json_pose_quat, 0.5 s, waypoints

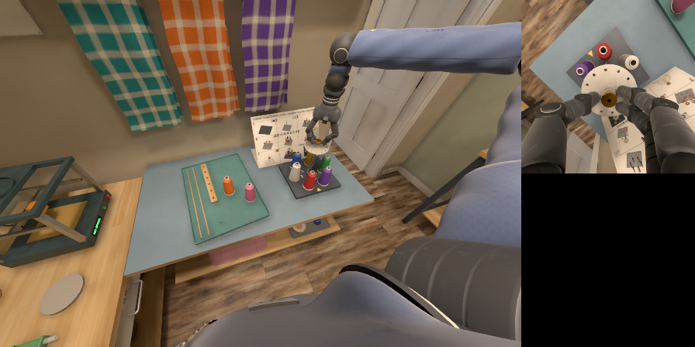R 686 -504 268, 0 0 -100, 68 73 0, 27, tips 0 -25 177, 15 24 178, -15 24 178. Base. Camera 132 -34 759, 65 -21 -73, -31 -95 0
{"arm": {"position": [0.686, -0.504, 0.268], "rotation": [0.002, -0.365, -0.931, -0.001], "gripper": 0.027, "thumb": [0.000, -0.025, 0.177], "index": [0.015, 0.024, 0.178], "middle": [-0.015, 0.024, 0.178]}, "base": [0.000, 0.000, 0.000]}

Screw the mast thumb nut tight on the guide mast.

{"arm": {"position": [0.688, -0.505, 0.268], "rotation": [0.003, 0.095, -0.995, -0.002], "thumb": [0.000, -0.026, 0.177]}}
